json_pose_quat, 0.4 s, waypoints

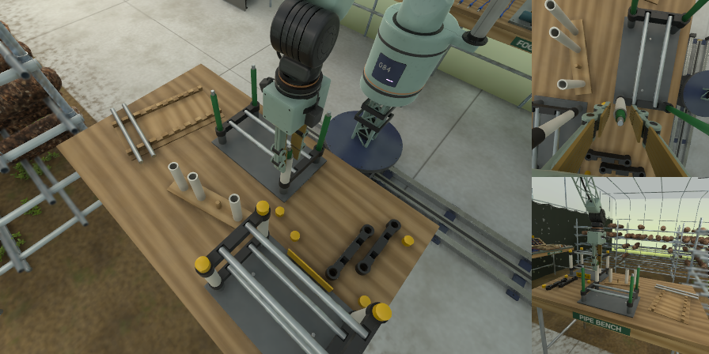R 895 64 194, 1 0 -100, -100 0 -1, 48. Camera 1248 312 777, -39 -36 -85, -69 72 1
{"arm": {"position": [0.895, 0.064, 0.194], "rotation": [0.004, -0.706, 0.708, -0.002], "gripper": 0.048}}

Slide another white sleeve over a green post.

{"arm": {"position": [0.915, 0.059, 0.272]}}
